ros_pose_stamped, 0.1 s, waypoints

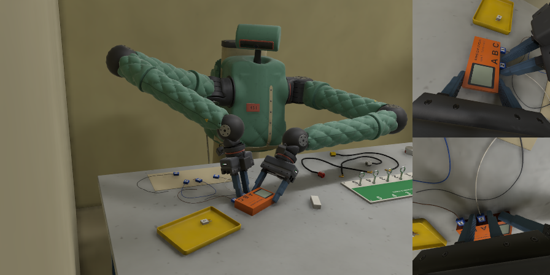R 784 -331 25, 28 17 -95, -51 86 0, 26. L 806 -262 21, 35 -61 -72, -87 -50 0, 70. Camera 1794 -761 592, -90 27 -34, 27 96 4
right_pose: {position: {x: 0.7839, y: -0.3313, z: 0.0248}, orientation: {x: -0.260, y: 0.951, z: 0.044, w: 0.159}}
right_gripper: {position: 0.0259}
left_pose: {position: {x: 0.8056, y: -0.2617, z: 0.0211}, orientation: {x: 0.801, y: -0.464, z: 0.325, w: 0.190}}
left_gripper: {position: 0.0699}

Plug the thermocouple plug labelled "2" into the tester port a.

right_pose: {position: {x: 0.7740, y: -0.3376, z: 0.0469}, orientation: {x: -0.260, y: 0.951, z: 0.044, w: 0.161}}
left_pose: {position: {x: 0.8045, y: -0.2597, z: 0.0235}, orientation: {x: 0.802, y: -0.464, z: 0.325, w: 0.190}}
left_gripper: {position: 0.0889}
